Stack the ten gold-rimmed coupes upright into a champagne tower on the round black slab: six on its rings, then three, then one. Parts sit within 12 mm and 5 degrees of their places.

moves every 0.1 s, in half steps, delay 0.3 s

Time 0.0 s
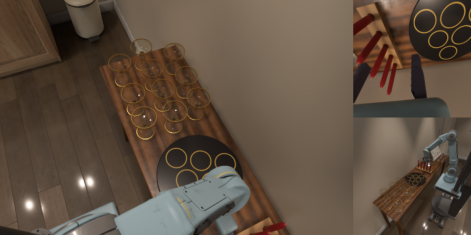C561 R534690284499600500457500590072e482586249

hold
R497506503498498499500
R493516508496494499500
R483534518491488495500
R471554528486482491500
R462564536484476490500
R457564538482472490500
R456556536480472489500
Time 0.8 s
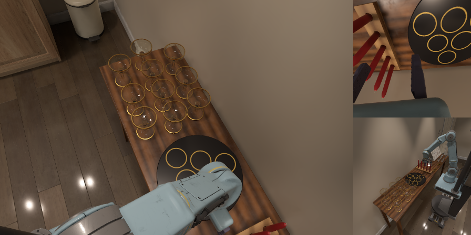C561 R531696286502600495451506587072e483587252

R457548532479470488500
R462540529479470488500
R466534526479470488500
R469530523481472487500
R469526521481472487500
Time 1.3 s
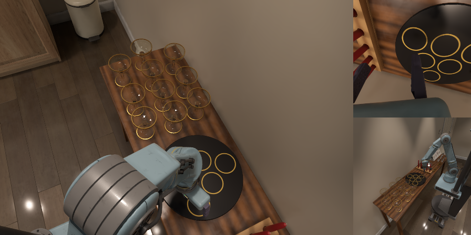C561 R520711296516596479431526568072e485592269

R469524523479470488500
R471520522479472488500
R474518521479472487500
R475516519479472487500
R476516519479472487500
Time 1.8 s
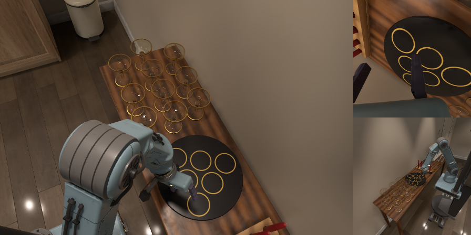C561 R512719302534588468420545540072e478599286

R476516519479472487500
R476514521479470487500
R476512521479470487500
R478510522479472487500
R478510522479472487500
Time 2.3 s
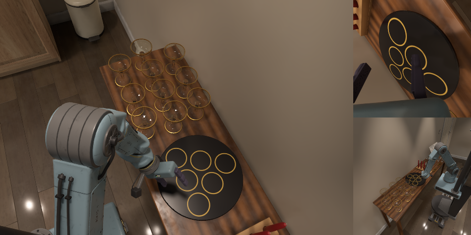C561 R505723308554576463420560507072e467606299

R478508520479472488500
R478508522479472488460
R477508524479472487460
R479508524479472487460
R480506523479472487466
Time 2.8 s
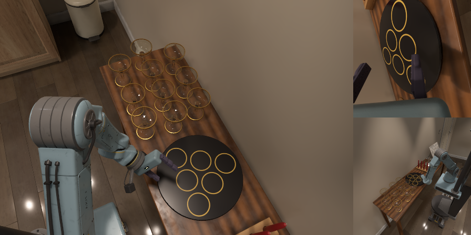C561 R499725313572561467431567473072e455615309

R479506524479472487500
R478506526479472487500
R478506526479472487500
R478504526477472486500
R478504528477472486500
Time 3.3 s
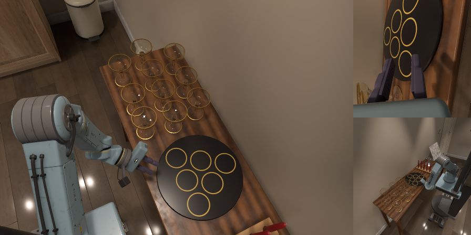C561 R493727320586545477451566444028e441623314

R478504528479472487500
R478504528479472487500
R477504530479472487500
R477504530479472487500
R476502532477472486500
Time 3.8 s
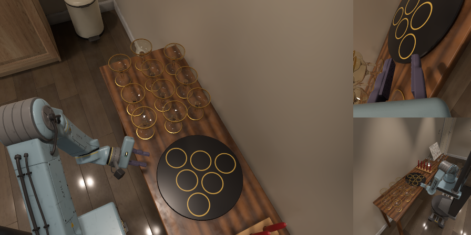C561 R488728327594532492474558423028e428632317

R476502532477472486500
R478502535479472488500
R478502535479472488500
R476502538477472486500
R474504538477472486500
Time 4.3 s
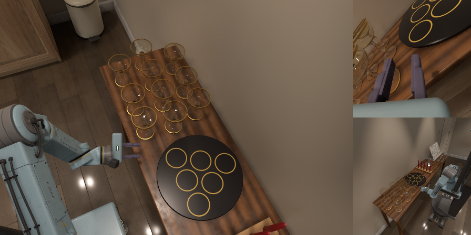C561 R481729336597520512503541409028e416640316

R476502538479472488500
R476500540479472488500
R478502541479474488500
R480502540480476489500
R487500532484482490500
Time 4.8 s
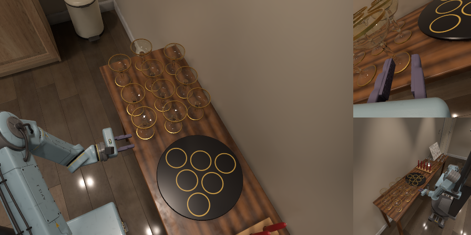C561 R474730347592513536534517407028e407645314

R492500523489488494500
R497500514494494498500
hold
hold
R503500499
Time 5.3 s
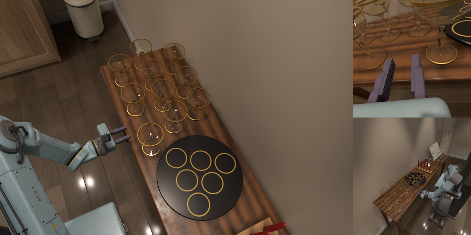C561 R470730356586513549550500413028e403647312

R508500494
R517500487
R534498474
R551498462
R557498458
R555500462
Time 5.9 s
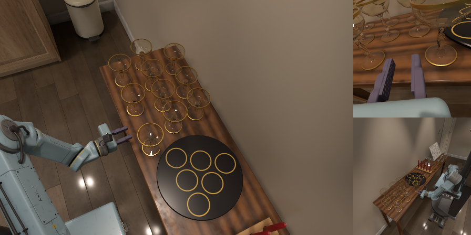C561 R472730355586513550550500413028e404647313

R542500476
R530500491
R531498508501500498500
R537500521
R531500521
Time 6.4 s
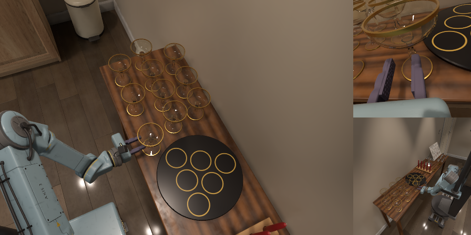C561 R486730346586513550550500414028e409648316

R518500517
R506500508
R501500503
hold
R500500500500500500472
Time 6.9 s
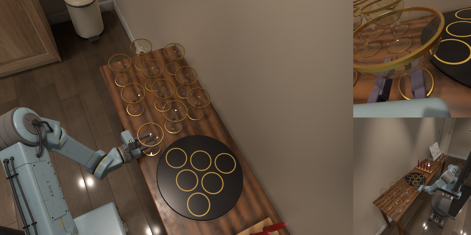C561 R493730349586512550550500413028e414649320

hold
hold
hold
hold
hold
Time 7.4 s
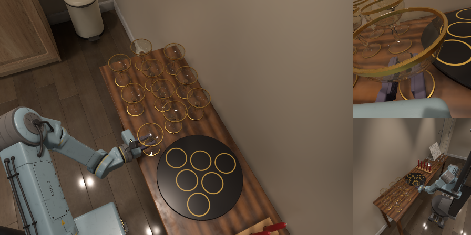C561 R494730350586512550550500413020e415649320

hold
hold
R500488500
R503474499e498476489
R514456496e505462485
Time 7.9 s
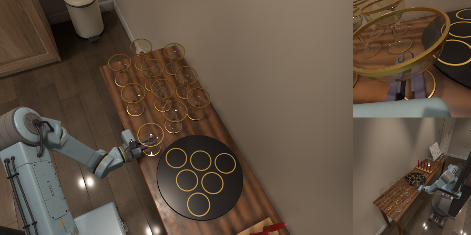C561 R494729350586512550550500413009e415649320

R532446494500502500500e521452488
R561454489502508501500e540462501
R586472485500512500500
R599490481500514500500
R603500476500518500500
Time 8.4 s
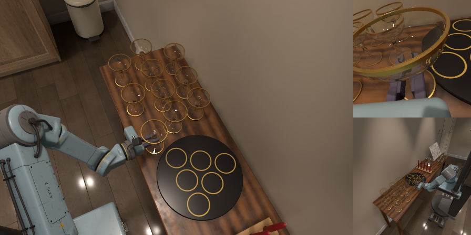C561 R499720349587512549549500413009e416642317

R604508474500522500500
R604512474500524500500
R605512472500526500500
R603510472500528500500
R604508474500528500500
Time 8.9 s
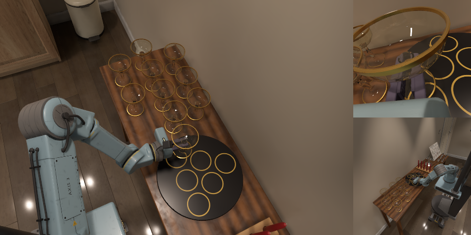C561 R526719343594512533533500406009e434641324

R604506474500528500500
R594508477500522500500
R578510482502516501500e557524507
R557508488502512501500
R534506493500506500500
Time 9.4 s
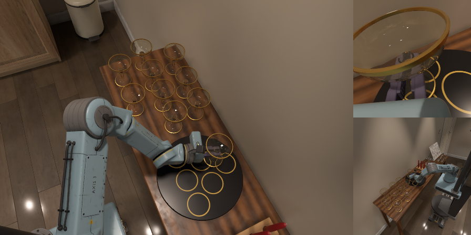C561 R555722335599512508508500400009e456647329

R514502496
hold
hold
hold
R500500500
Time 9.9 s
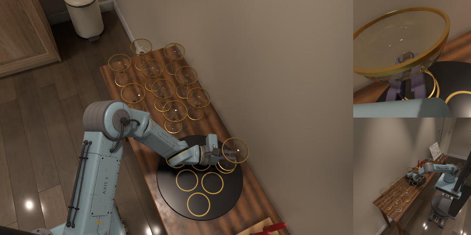C561 R566724333599512500500500400009e466651330

R500504500
R500508500
R500510500
R500512500
R500510500
R500508500
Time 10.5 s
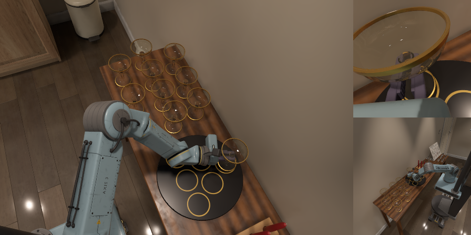C561 R566724333599512501501500400009e466652330

hold
hold
R500502500500500500510
hold
hold
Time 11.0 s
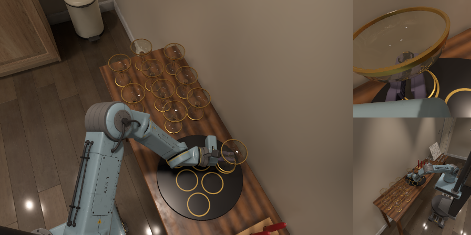C561 R566727333599512501501500400009e467654331

hold
R500500500500500500509
R501500498
R498502493
R487502494
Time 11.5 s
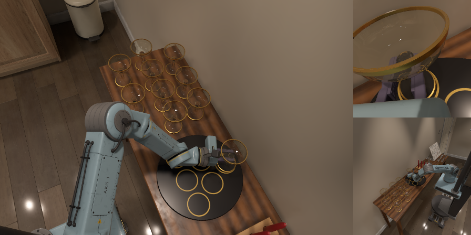C561 R566727333599512501501500400019e467654331

R471500498
R445500507500496500500
R422504511500490500500
R406506523500482500500
R398506537500474500500
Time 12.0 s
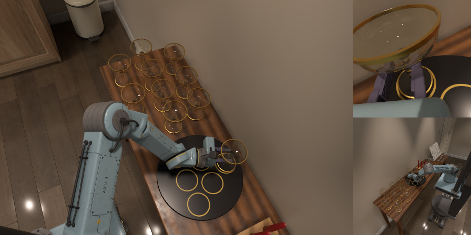C561 R563727332599512501501500400028e465654331

R398506545500468500500
R398506550500466500500
R399506554500468500500
R403504555500472500500
R402502557500476500500
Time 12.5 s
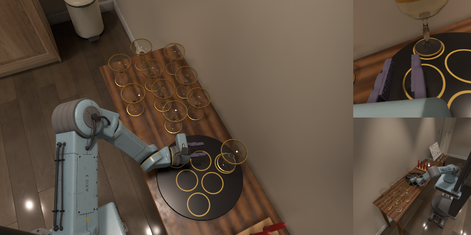C561 R538728340597512520520500402028e445652330

R404502558500480500500
R414502553500484500500
R426502549500486500500
R452500536
R475500523500496500500
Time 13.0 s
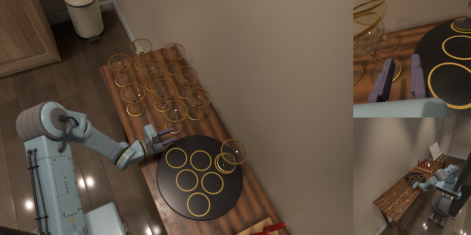C561 R511729355589512544544500410028e427651325

R490500511
R496500505
hold
hold
R530502517e515514512
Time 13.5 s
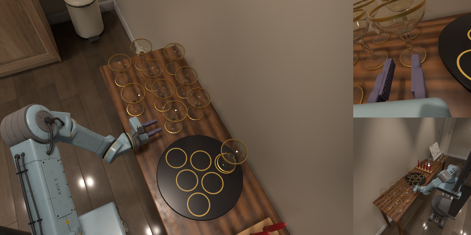C561 R499729364586512550550500414028e420650323

R558502535
R570502541
R564500537
R545498528
R521498518
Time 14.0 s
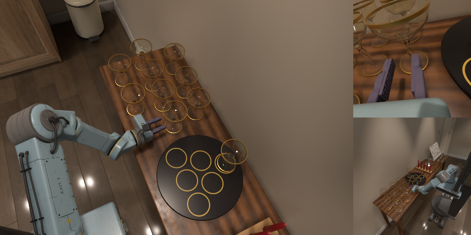C561 R505730368586512550550500414028e424652325

R506500508
hold
R500500500
R500500500500500500472
hold
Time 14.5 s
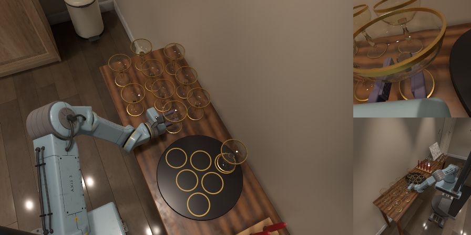C561 R515730374586512550550500414028e432654328

R499500502
hold
hold
hold
hold
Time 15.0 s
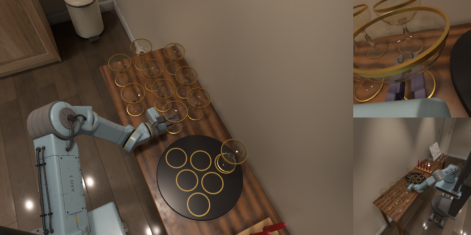C561 R515730374586513550550500414010e432654328

hold
R501486498
R503472492
R514460473500506500500
R528456450500510500500
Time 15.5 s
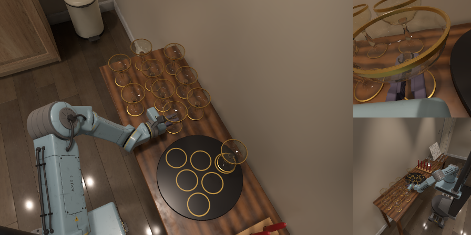C561 R515730374586513550550500414009e432654328

R540464425500516500500
R549480405501522498500
R552494397501526498500
R551498393500528500500
R547502394500530500500
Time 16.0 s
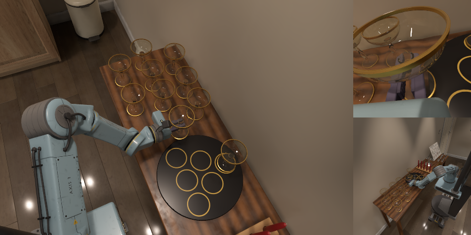C561 R522720361590513542542500409009e434645325

R548506392500530500500
R553510395500528500500e538512511
R558510399500528500500
R561512413500524500500
R563512433500516500500
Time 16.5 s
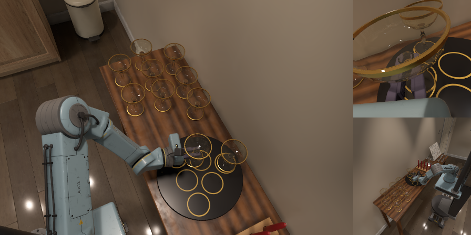C561 R535720332598512517517500402009e442643326

R551510456500510500500
R532506475500506500500
R514504490
hold
hold
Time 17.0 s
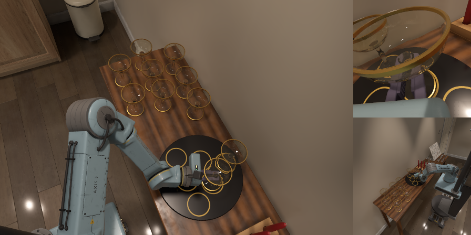C561 R550723314599512501501500400009e457648329

hold
R499502502
R499506502
R500510500
R500510500
R500510500
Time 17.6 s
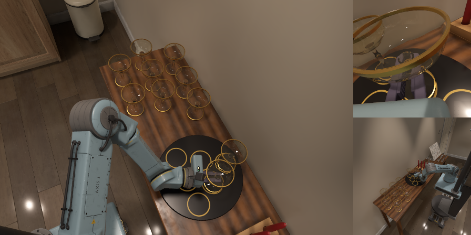C561 R551724313599512500500500400009e459649329

R500508500
R500506500
hold
hold
R500500500
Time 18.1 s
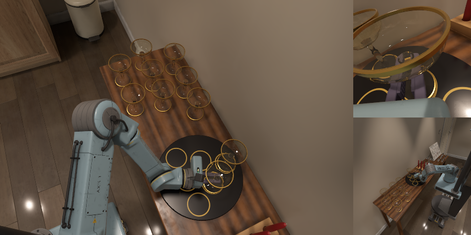C561 R551727313599512500500500400009e460652330

hold
hold
hold
R500500500500500500510
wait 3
R500500500500500500509
R499502496
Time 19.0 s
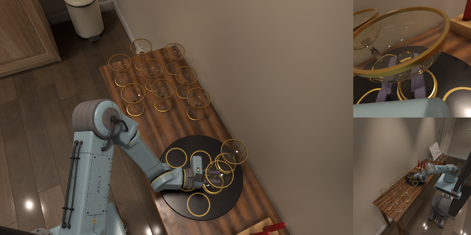C561 R551727313599512500500500400019e460652330

R494504494
R482502496
R465500503
R439500513500498500500
R419502527500494500500
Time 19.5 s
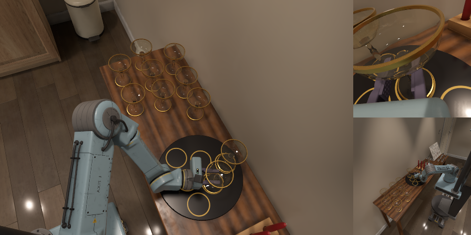C561 R550727312599512500500500400028e460652331

R409502545500490500500
R410502560500486500500
R411502569500482500500
R414502572500480500500
R413504576500476500500
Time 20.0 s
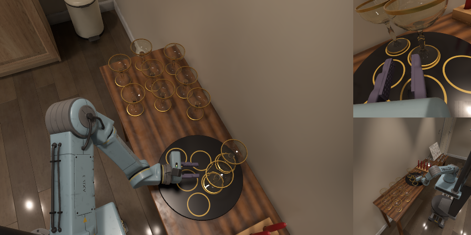C561 R531727320599512507507500400028e445650329

R415504575500476500500
R415502576500474500500
R412502578500472500500
R413504576500472500500
R413504576500474500500
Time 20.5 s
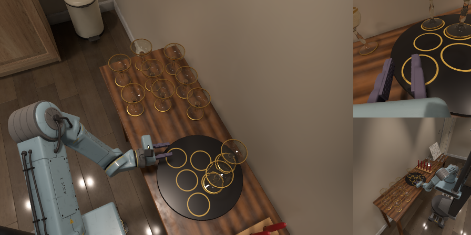C561 R507728340596512527527500404028e426647324

R411502573500474500500
R410502573500474500500
R410504573500474500500
R413504569500476500500
R420502566500478500500
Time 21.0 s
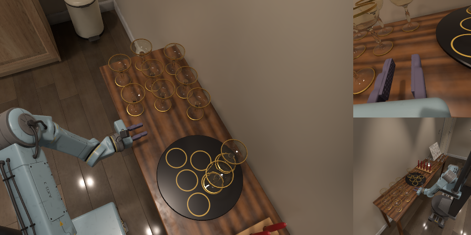C561 R483729361586513550550500414028e413647318

R434500556500482500500
R459500541500488500500
R480502523
R492502510500498500500
hold
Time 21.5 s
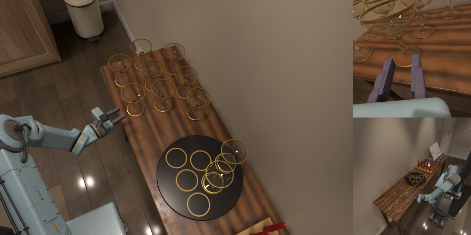C561 R462730378575513565566500425028e405649314

hold
R526500522
R552500545
R563500556502500501500
R556498551
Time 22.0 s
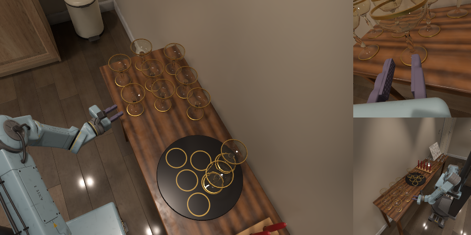C561 R461730381573513567567500426028e404650314

R538500536
R518500523
hold
R501498503
R500500500500500500472
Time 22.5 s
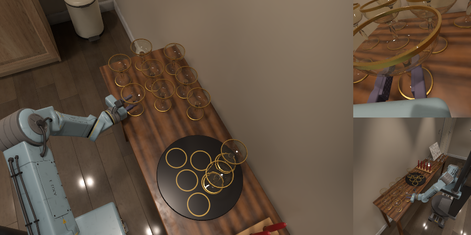C561 R475730393574512567567500426028e415654321

hold
hold
hold
hold
hold
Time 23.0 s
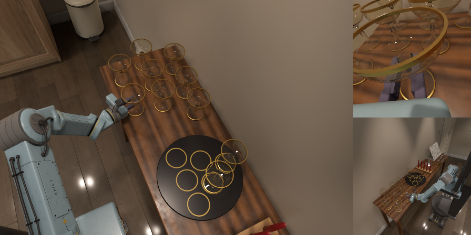C561 R475730394574512567567500426016e415654322

R500500500
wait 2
R501492498
R504486493500502500500
R515482475500506500500
R526482454500512500500
